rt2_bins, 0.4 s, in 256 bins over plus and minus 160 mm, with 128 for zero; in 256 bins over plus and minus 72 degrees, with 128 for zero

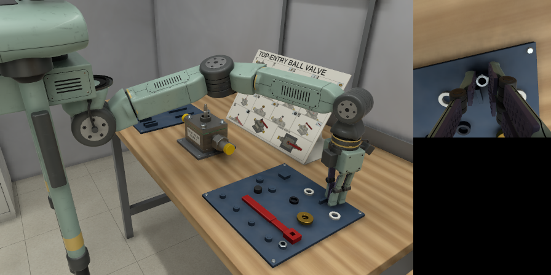R 699 -428 21, 0 0 -100, -23 -97 0, 17. Base. Camera 73 -834 534, 46 76 -46, 85 -52 0

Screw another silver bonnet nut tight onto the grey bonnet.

0 127 131 142 128 128 131 226 128 128 128
